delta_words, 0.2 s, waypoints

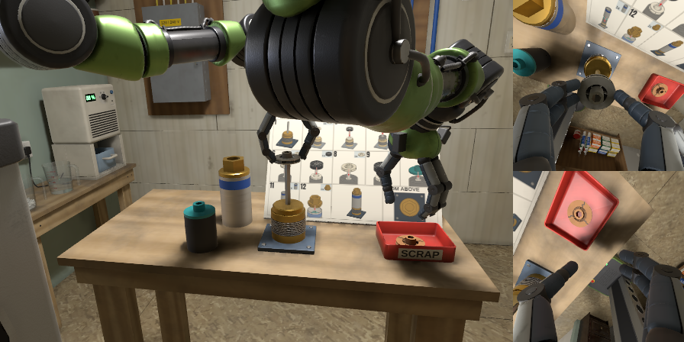R 265 246 583, 0 100 0, 51 0 -86, 59, tips 0 -39 145, 12 38 146, -12 38 146. L 59 175 703, 0 100 0, 100 0 8, 48, tips 0 31 145, 12 -33 146, -12 -34 146. Base. Camera 1177, -1 29 96, 100 4 0

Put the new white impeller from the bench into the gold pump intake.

R right 0 open 1t500500500i500500500m500501500 L right 2 down 6 away 2 close 15t500484496i500513498m500516497 B500500500
